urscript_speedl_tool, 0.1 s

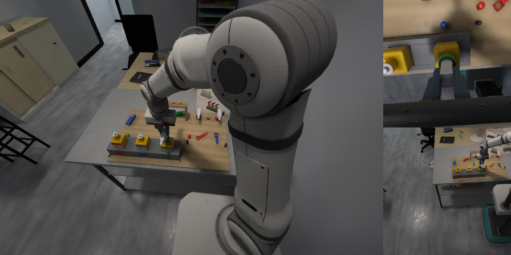R -117 518 389, 0 100 1, 100 0 -9, 17. Base. Camera 1489, 0 78 63, 100 0 0

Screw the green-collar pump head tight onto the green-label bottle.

speedl(in_tool([0.000, 0.000, 0.000, 0.00, 0.00, 0.00]), a=5)
rq_move(186)
set_base([0.000, 0.000, 0.00])
